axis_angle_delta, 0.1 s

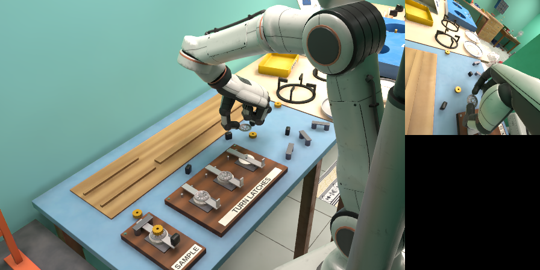R 554 -24 70, 1 0 -100, -19 -98 0, 16, tips 24 40 155, 25 90 157, 9 64 89, -14 60 80, -31 59 72. Base. Camera -288 490 736, 75 -34 -57, -44 -90 -4

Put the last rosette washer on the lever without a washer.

position: -4.7 2.4 -0.5; rotation: 0.03 0.17 -0.98 6.6; gripper: 0.1; thumb: 0.1 0.7 -0.2; index: 0.1 -0.6 -0.2; middle: 0.0 0.0 0.0; ring: 0.0 0.0 0.0; little: 0.1 -0.1 0.1
